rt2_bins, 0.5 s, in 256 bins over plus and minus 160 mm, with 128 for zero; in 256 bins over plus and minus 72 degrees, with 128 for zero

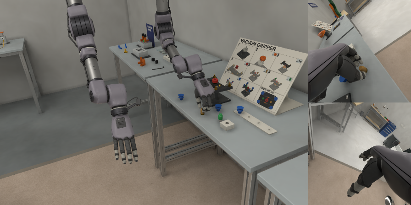R 615 -96 44, 0 0 -100, 100 0 0, 96, tips 15 -12 123, 26 105 124, 5 106 125, -16 106 122, -40 102 103. L 399 288 37, 0 0 -100, -99 -17 0, 26, tips 15 -27 124, 22 -67 125, 5 -68 125, -11 -40 66, -27 -37 60. Base. Camera 1408 -143 640, -87 17 -46, 23 97 -8

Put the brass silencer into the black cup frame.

0 128 128 128 128 128 128 0 128 128 128 128 128 128 128 128 128 128 128 128 128 128 128 128 128 123 128 128 129 255 129 121 127 128 133 128 128 132 127 128 128 126 128 128 126 128 128 128
